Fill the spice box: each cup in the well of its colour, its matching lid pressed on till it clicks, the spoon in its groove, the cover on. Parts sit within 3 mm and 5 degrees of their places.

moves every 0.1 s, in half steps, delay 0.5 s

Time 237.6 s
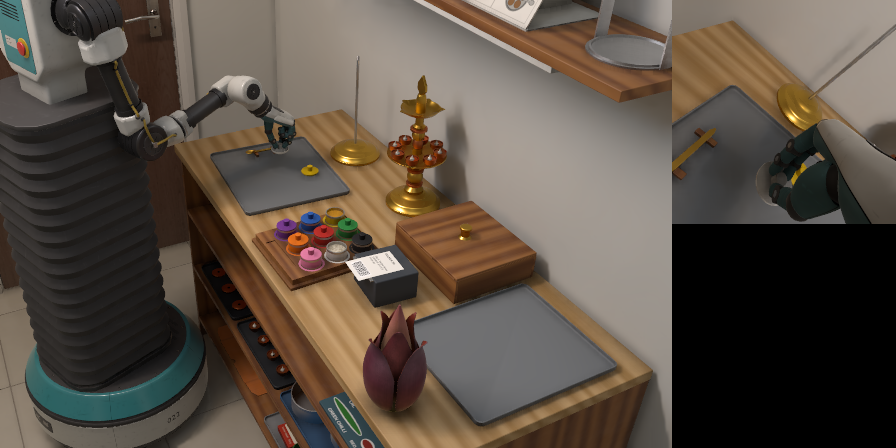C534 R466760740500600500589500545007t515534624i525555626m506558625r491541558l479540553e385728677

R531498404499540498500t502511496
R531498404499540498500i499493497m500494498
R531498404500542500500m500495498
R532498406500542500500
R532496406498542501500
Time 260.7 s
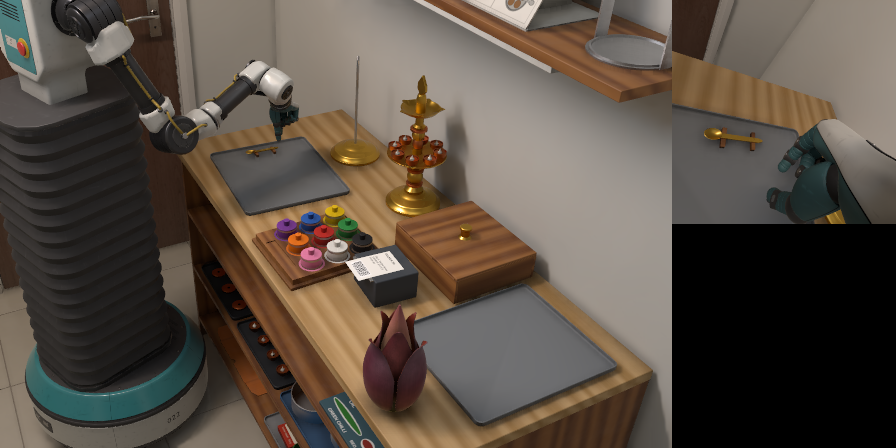C534 R463758752500600500501500600010t515529625i515564625m506544574r490540566l479539559e404721680

R480504538500472500500
R485506526500480500500
R491502513
hold
hold
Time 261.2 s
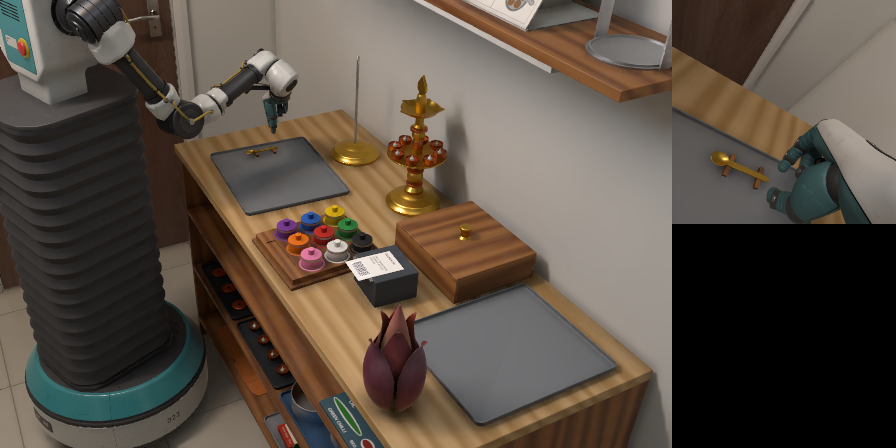C534 R457759766500600500466500594010t515529625i515564625m506544574r490540566l479539559e405718697

hold
hold
R499496498
hold
R499498498
hold
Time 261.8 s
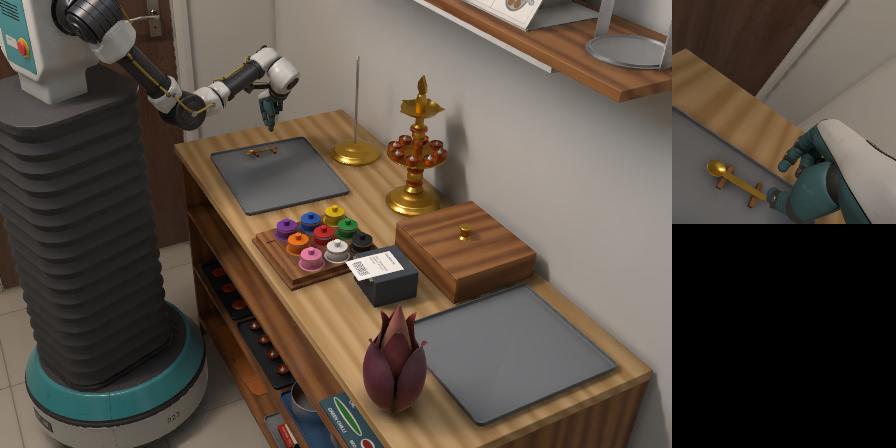C534 R455760769500600500458500591010t515529625i515564625m506544574r490540566l479539559e405716701

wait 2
R497514500503500500500
R499532498504500502500
R497554497504502502500
R497562497504502502500
R496562498504502502500
R496550498506500500500
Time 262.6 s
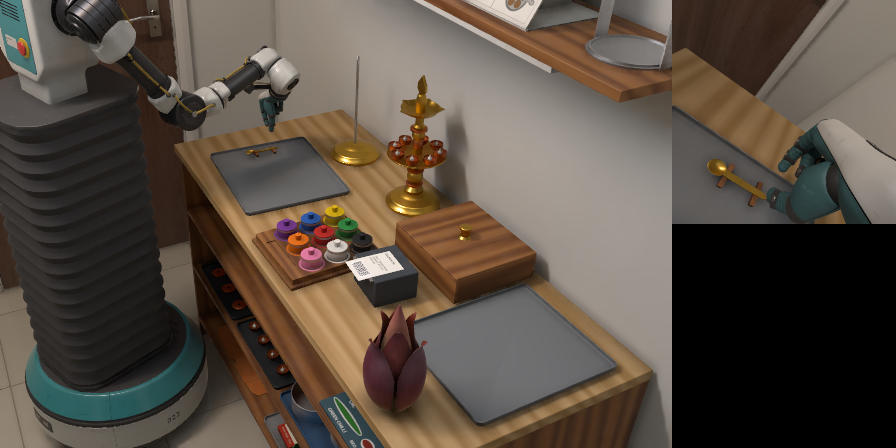C534 R455761769500600500458500591010t515529625i515564625m506544574r490540566l479539559e405716701

R499536498506500500500
R497524497506500500500
R499510498
R497502500
hold
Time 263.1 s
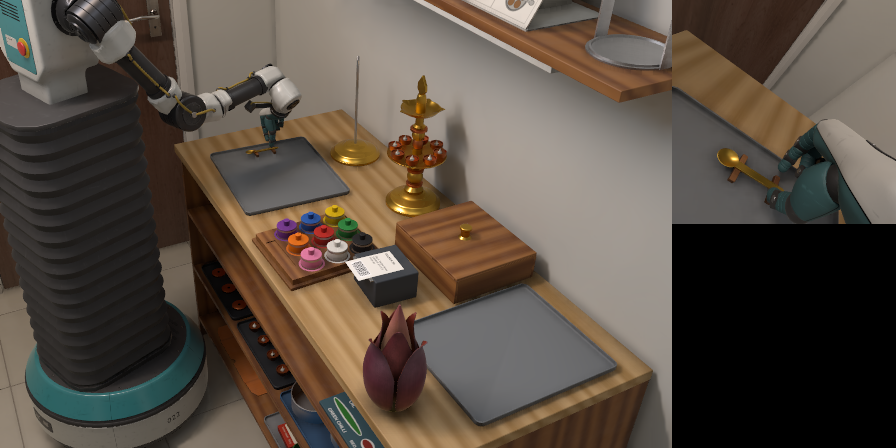C534 R455776769498600504459496591010t515529625i515564625m506544574r490540566l479539559e406716700

hold
hold
hold
Rt499500499
R496496501
hold
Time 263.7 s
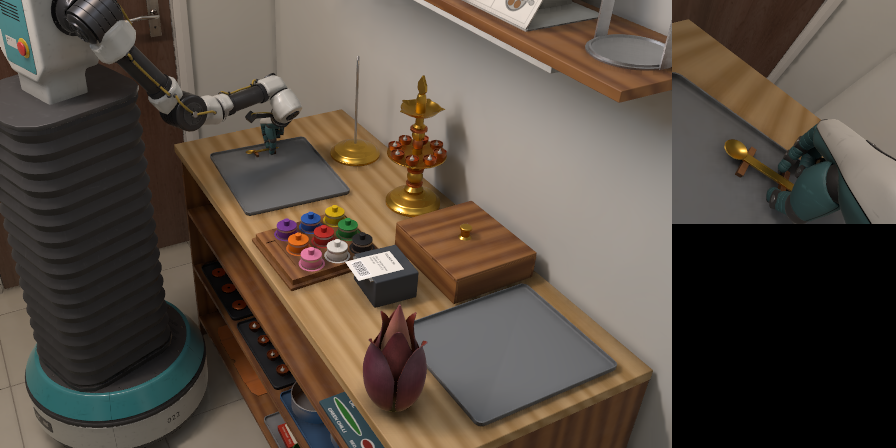C534 R455779768498600506459493591010t516529625i515564625m506544574r490540566l479539559e406716700

hold
hold
Rt500504500i500496500
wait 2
Rt500503500i501496500
Ri501496500
Rt500503500
Rt500503500i500496500
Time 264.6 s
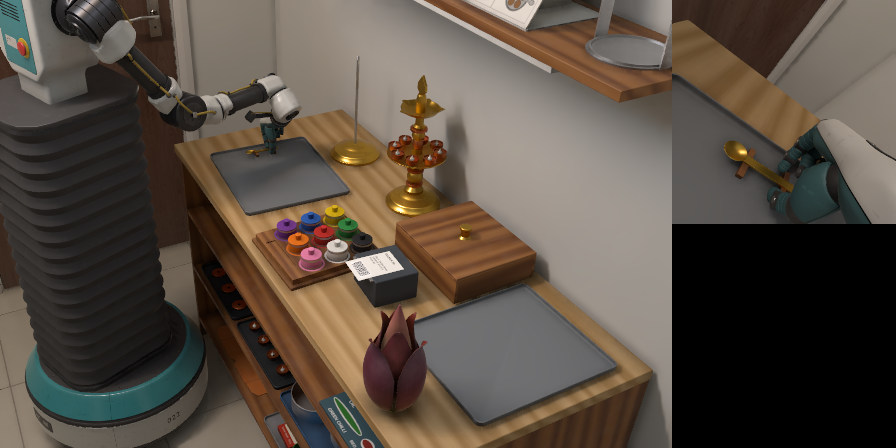C534 R455779769498600506459493591007t515531624i515562625m506544574r490540566l479539559e406716700

Ri500496500
Rt500499500i500499500
Rt500506498i501494497m500500499r500500499l500500499
Rt501512496i502489495m500500497r500500497l501500497
Rt502517494i503485494
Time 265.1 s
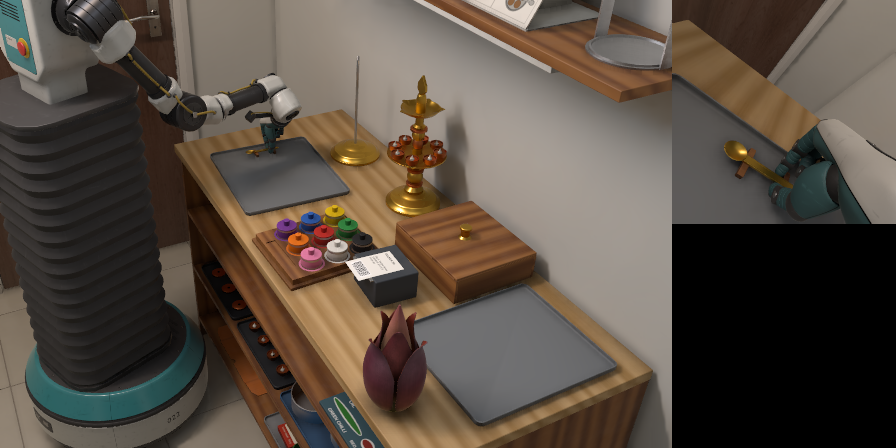C534 R455779769498600506459493591001t515535624i516557625m506544574r490540566l479539559e406716700

Rm500500497r500500497
Rm500500497r500500497l501500497
R497486500i501486494m500500497
R498466501t502514495m500500497r500500497
R498448501m500500497r500500497l500500498
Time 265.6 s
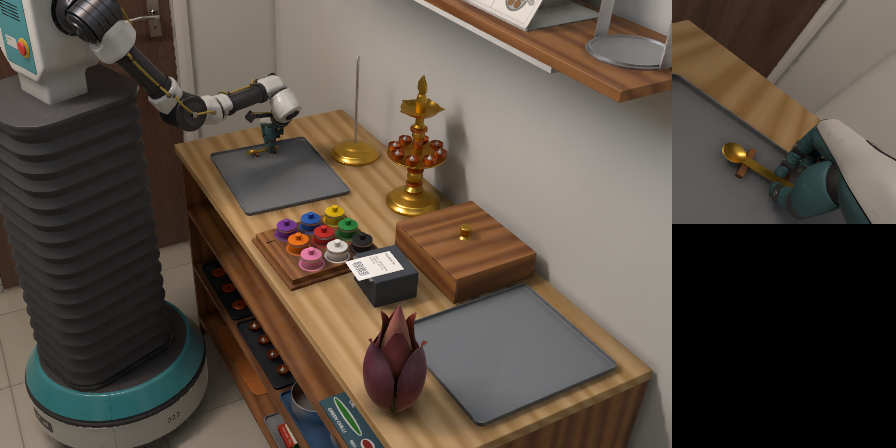C534 R455779768498600506459493591000t515536624i517555625m506544572r490540563l479539557e406716700

R497438500
R492428488498496501500m500500497r500501498l500501498
R489416469500490503500
R486420441501480502500
R479438412500472500500m500501498r499501499l500501499
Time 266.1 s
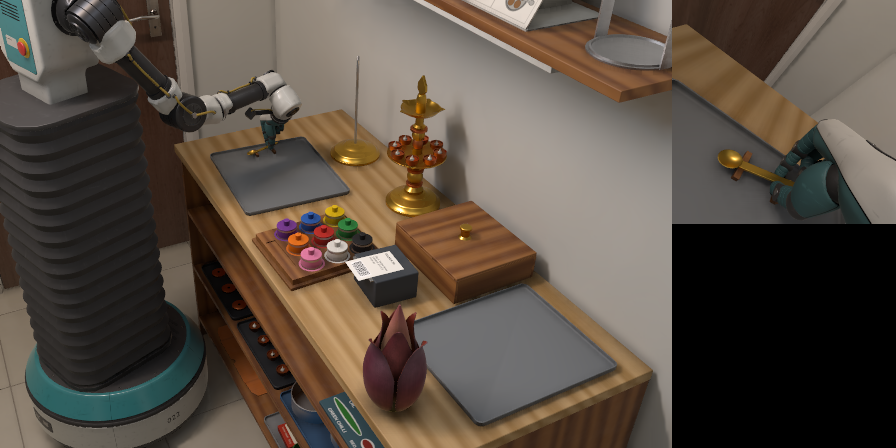C534 R455774769498600507459493591000t515536623i516555625m506544568r490540560l479539554e406717699

R475462392500466500500
R473482383498462501500
R472494382498462501500m500500499r500501499l500501499
R472498382498462501500
R471498385500462503500
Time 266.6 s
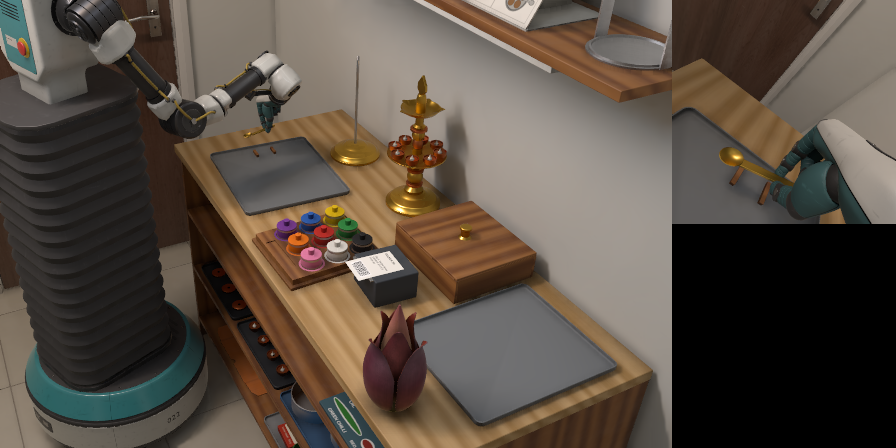C534 R453757759497600506449493586000t515536623i516555625m506544565r490541558l479540552e408718688

R474498388500464503500
R477498406501470502500
R484498429500478500500
R489498459498486501500
R494498484
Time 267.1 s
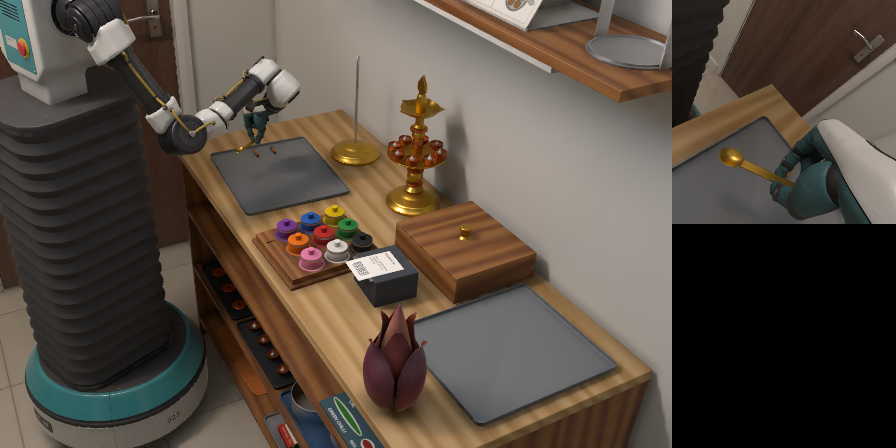C534 R447755729495600504425494566000t515536623i516555625m506545563r490542556l478542551e412716661

hold
R500498503500500500500
hold
hold
B499499501
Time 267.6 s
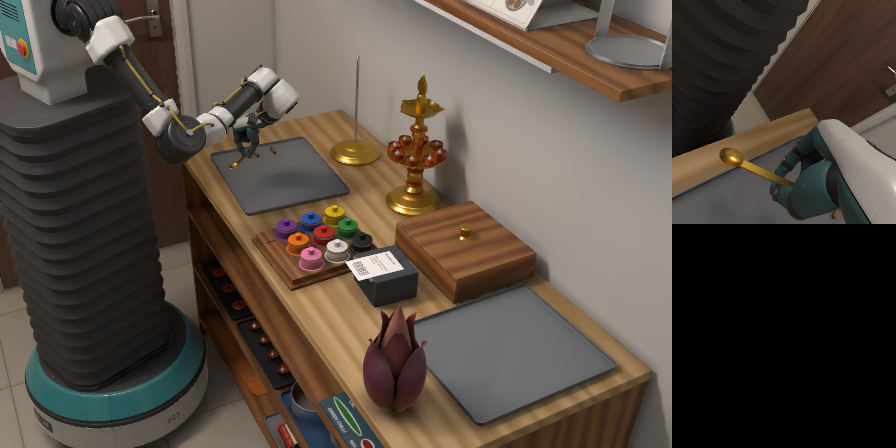C534 R444755714494600504415493552000t515536623i516555625m506545563r490542556l478542551e414709647

B497498503
B495496505
B493494507
B491492508
B489490510
B487489512
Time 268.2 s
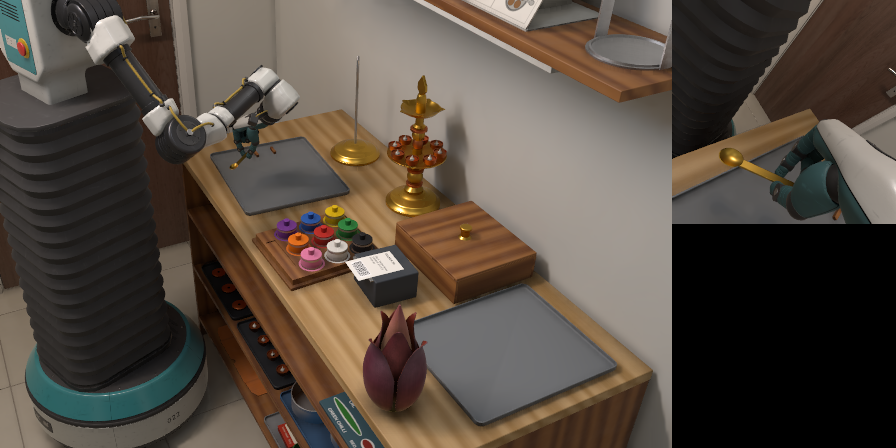C534 R444755714494600504415493552000t515536623i516555625m506545563r490542556l478542551e414709646

B485487515
B483486517
B481484518
B480482519
B478480521
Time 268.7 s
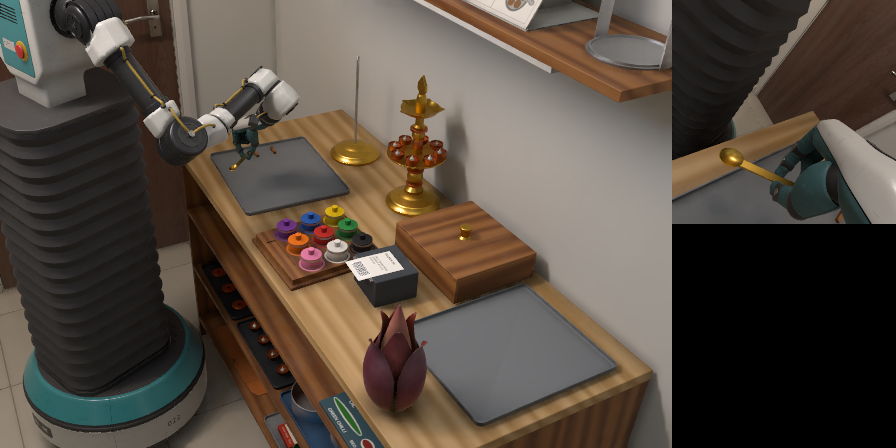C534 R443755712494600503413493549000t515536623i516555625m506545563r490542556l478542551e416709643

R499498498 B476479523
B475478525
Rt503515495r500501499 B474477526
B472475528
B470474529
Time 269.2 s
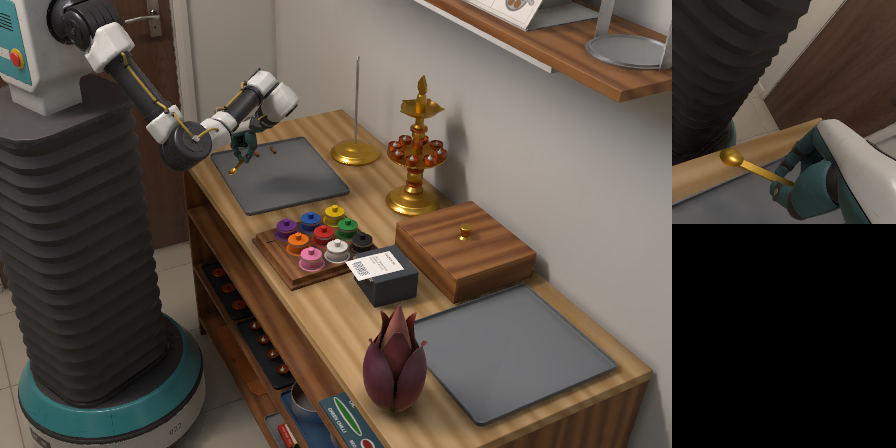C534 R442755706494600503410493544000t515536623i516555625m506545563r490542556l478542551e420709635

B469472530
B468471531
B467471532
B466470534
B465469535
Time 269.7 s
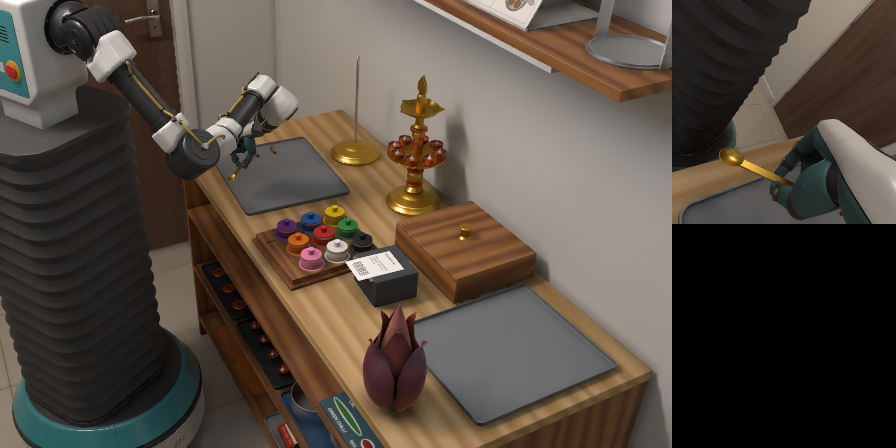C534 R442755698493600502407493535000t515536624i516555625m506545563r490543556l478542551e426709625

B464467535
B463467535
B463467536
B462466538
B462466538
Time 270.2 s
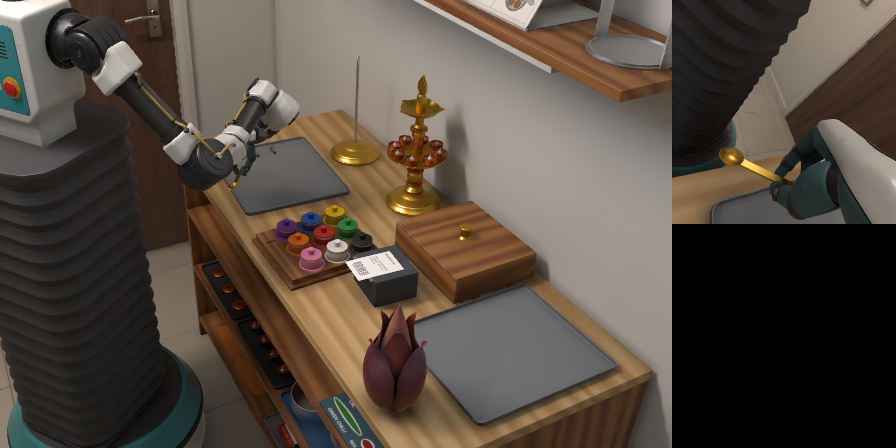C534 R442755688493600502403493524000t515536624i516555625m506545563r490543556l478542551e435709614

B462465537
B462465537
B462465538
B462466538
B462466538
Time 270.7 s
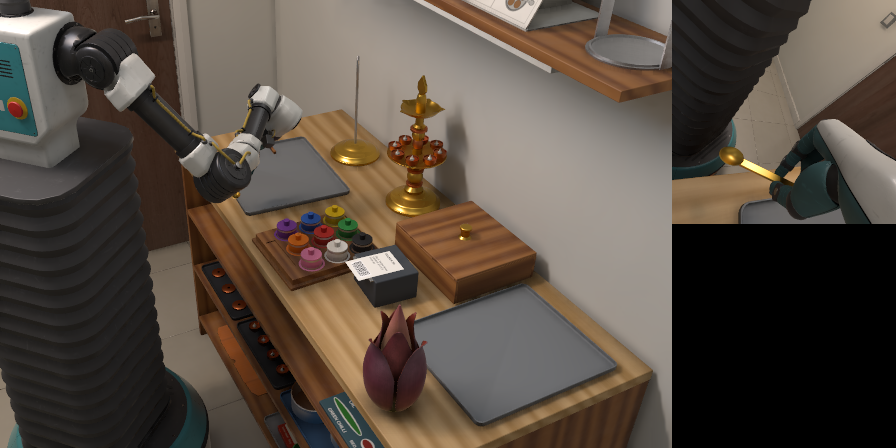C534 R444755677493600501401493511000t515536624i516555625m506545563r490543556l478542551e447709602

B462466537
B462466537
B462466537
B463467536
B464468535
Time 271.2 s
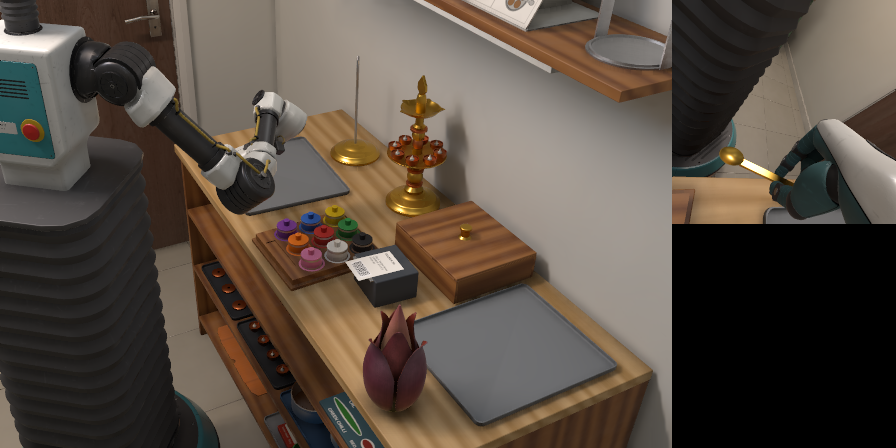C534 R448755666493600500400493497000t515536624i516555625m506545563r490543556l478542551e461709592

B465468535
B466469534
B466470533
B467471532
B468472531
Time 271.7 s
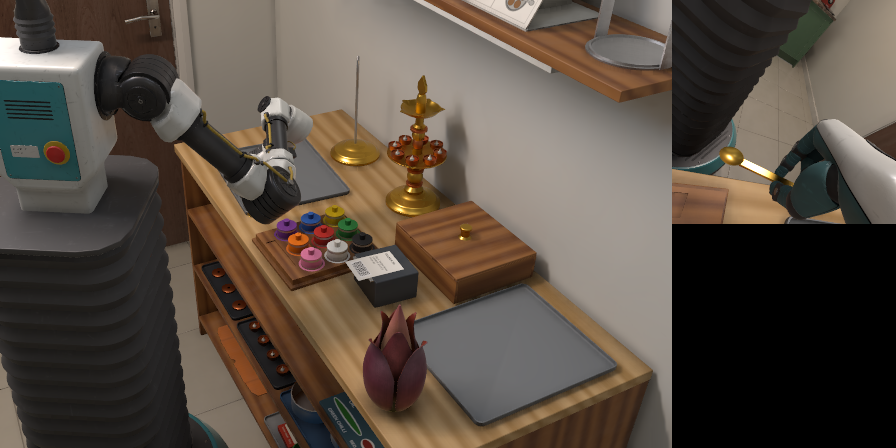C534 R453755655493600499402493484000t515536624i516555625m506545563r490543556l478542551e475709584

B469473530
B471474529
B472475527
B474477526
B475478524
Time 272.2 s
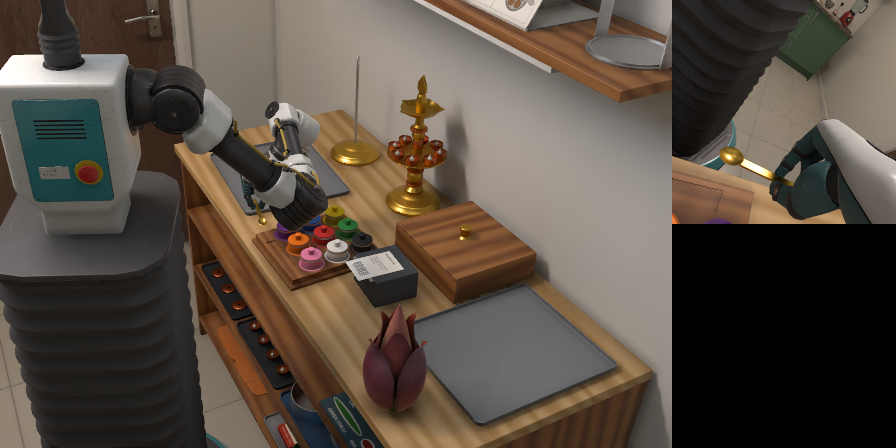C534 R458755647493600498404493472000t515536624i516555625m506545563r490543556l478542551e489709579

B477479523
B478481521
B481483519
B482485517
B484486516
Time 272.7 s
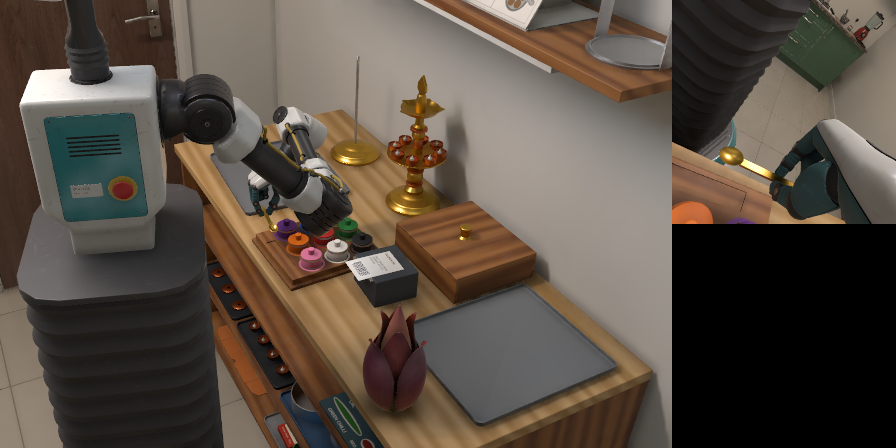C534 R463755640493600497407493463000t515536624i516555625m506545563r490543556l478542551e501709576

B485488514
B488489512
B490491510
B492493508
B493495506
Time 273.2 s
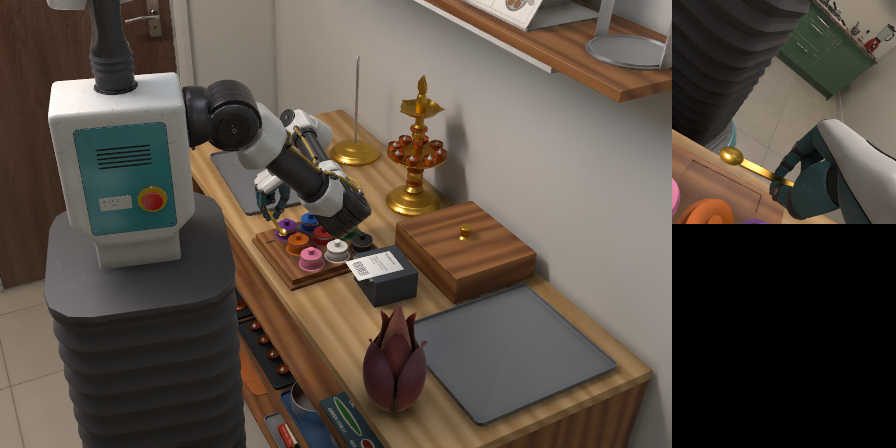C534 R468755636494600497410493456000t515536624i516555625m506545563r490543556l478542551e509709574

B495496504
hold
hold
hold
hold
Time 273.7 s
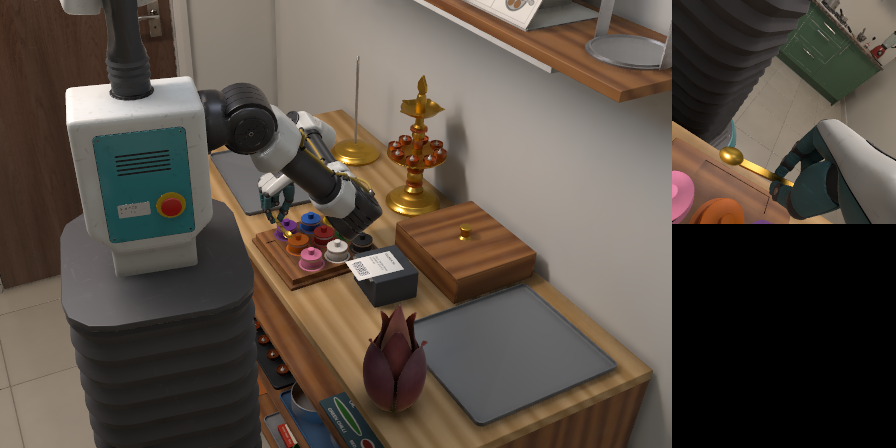C534 R470755633494600497412493453000t515536624i516555625m506545563r490543556l478542551e513709574

hold
hold
R497518500
R494538500500502500500
R493558498500504500500
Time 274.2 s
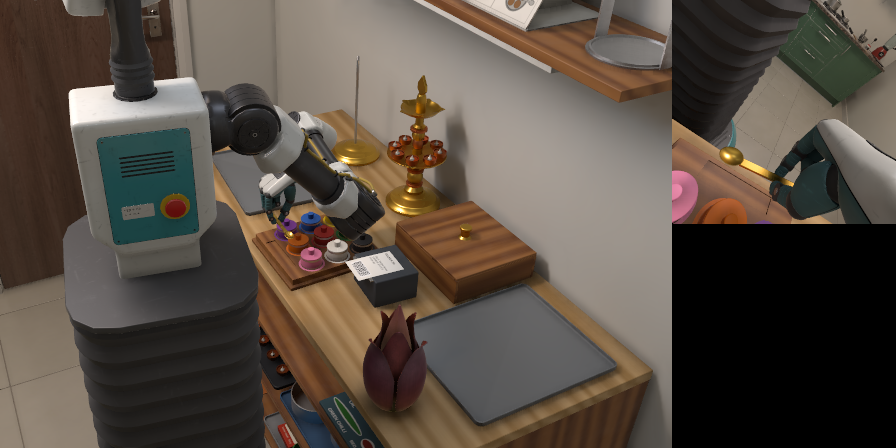C534 R470755633494600497412493453000t515536624i516555625m506545563r490543556l478542551e514709574

R494564500
R494558500500502500500
R496544501502502499500
R497532500
R497524500
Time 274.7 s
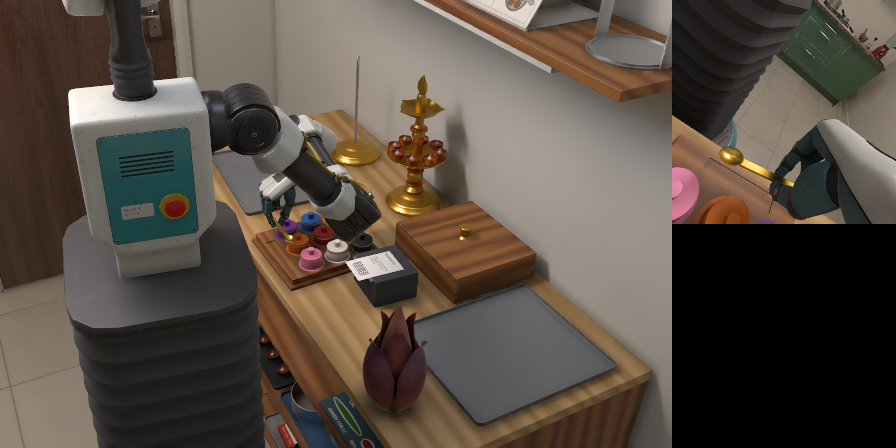C534 R470760633493600497412493453000t515536624i516555625m506545563r490543556l478542551e510713573

R497512500500500500500
hold
R499498498
hold
hold
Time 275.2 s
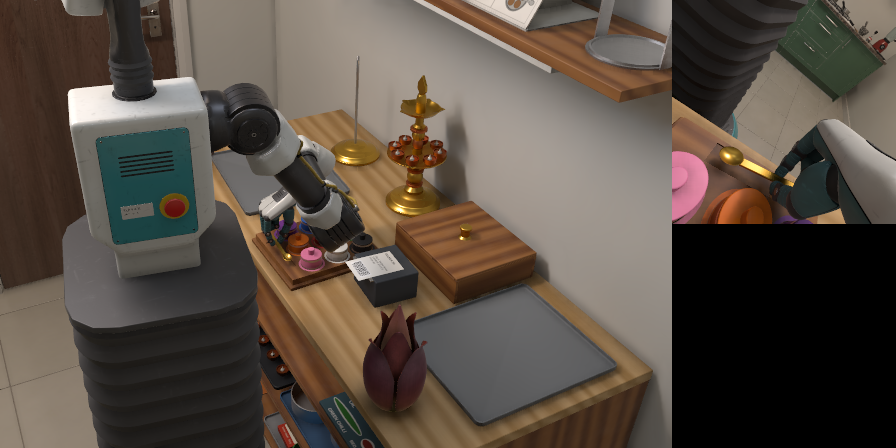C534 R469773633494600497411493455000t515536624i516555625m506545563r490543556l478542551e503717572

hold
hold
R500498500
hold
hold
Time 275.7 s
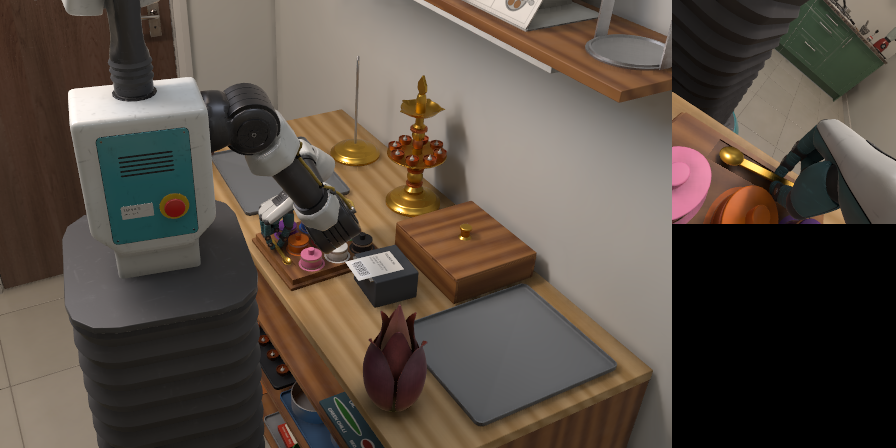C534 R469774633494600497411493455000t515536624i516555625m506545563r490543556l478542551e502717572

hold
Rt502512496i502490496
Rt501504499i501497499
Rt500499500i500501500
Rt500497500i499503500
Rt500497500
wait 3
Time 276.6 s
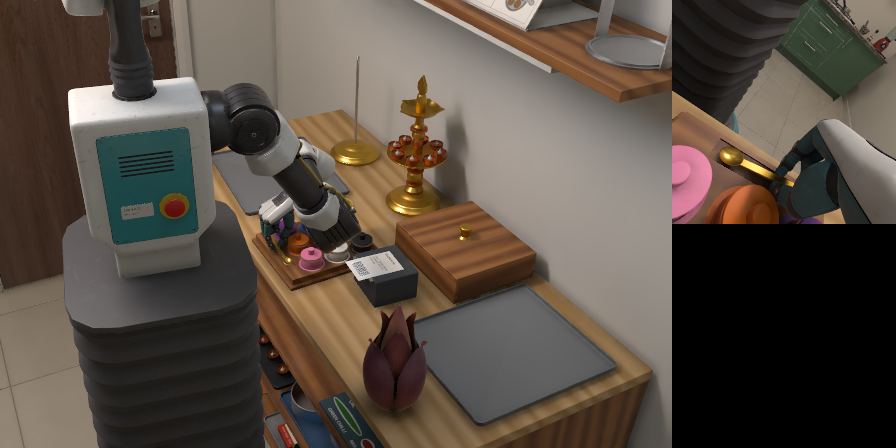C534 R469774634494600497411493455000t515536624i517556625m506545563r490543556l478542551e503717572

R499496498
R500486500
R500476500t500498500
R500466500t500499500i500501500m500500501r500500501l500500501
R497460497i500502500m500499505r500498504l500499503
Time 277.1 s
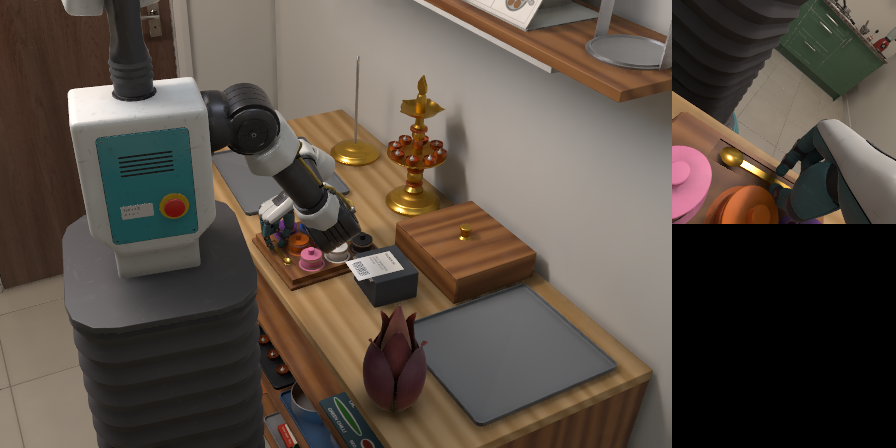C534 R469774634494600497411493455003t515534624i516558625m506545563r490543556l478542551e502717572

R496444498i500503500m500499504r500497505l501497504
R497432500m500499507r500498506l500499504
R498434501t500500501m500500504l500499503
R499448498m500501504l500500502
R499470498m500500502r500500502l500500502
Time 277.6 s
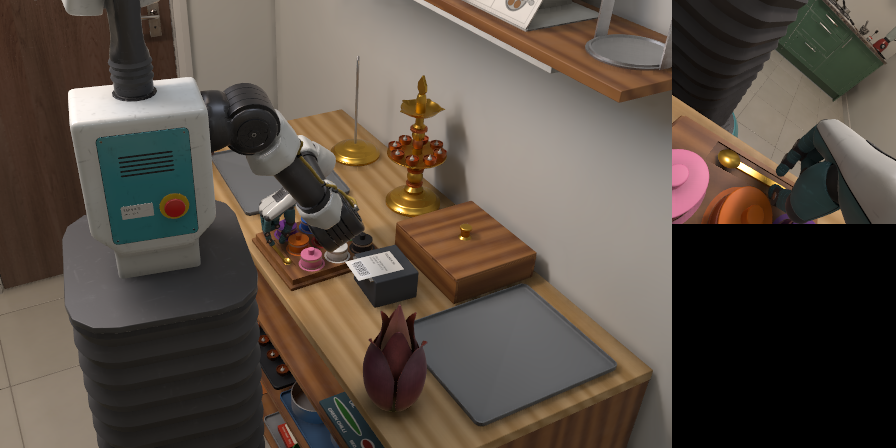C534 R469770634494600497411493455005t515532624i516559625m506545563r490543556l478542551e506715572

Rm500500502r500500502
Rm500500502r500500502l501500502
Rm500500502r500500502l501500502
hold
Rt500498500i499503501m500500502l500500501
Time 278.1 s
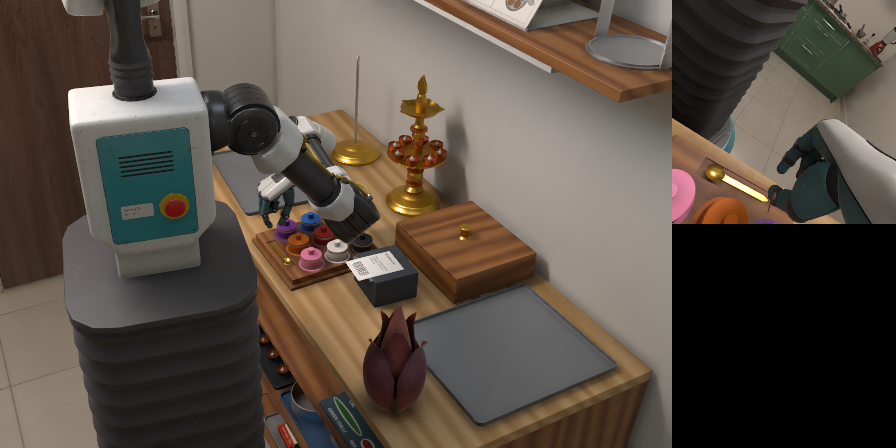C534 R469756634494600497411493455006t515532625i516562625m507544571r490540563l478539556e513710573

Rt500489502i500513503m499501512
Rt500474502i501527502m498510532
Rt500463499i504536499m497536547
Rt500466496i507529497m500554538
Rt500478496i506519497m502546521
Ri505508498m502530503
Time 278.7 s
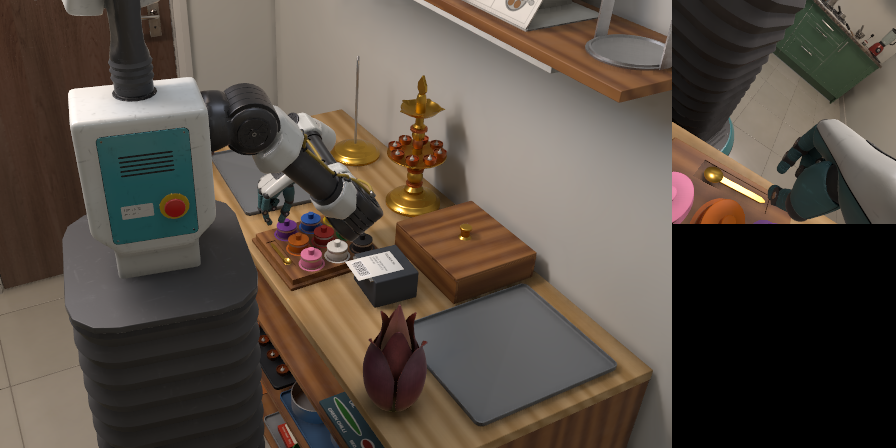C534 R469756634494600497411493455010t515530625i515566626m506543576r490540566l479539559e513710573

Rm501515500
hold
hold
hold
hold
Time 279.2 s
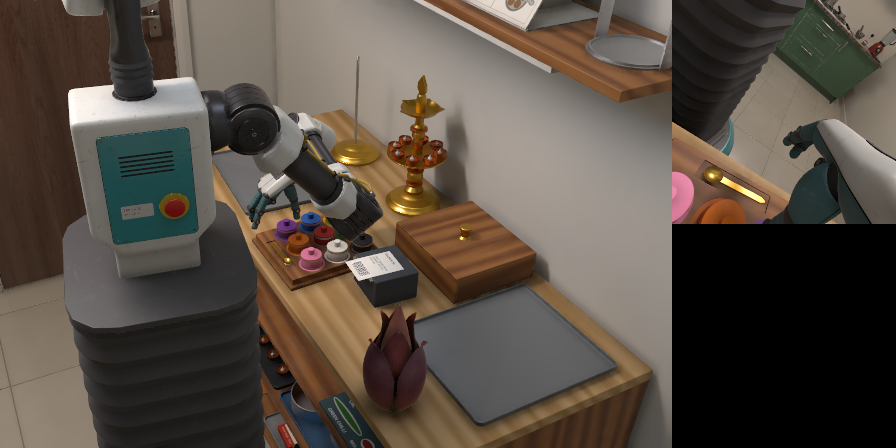C534 R469756634494600497411493455096t515488623i523605624m506598626r490540566l479539559e513710573

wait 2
R497494500t500503501i500498501m500499500
R498480504500504497500t500517502i500485501m500488500
R502468511500510497500
R507464523502522496500m500489500
R510468536502532496500t500508499i500490499m500489499
R513476542502538496500t500509500i500488500m500488500
R512484545502540496500t500512500i500488500m500488500
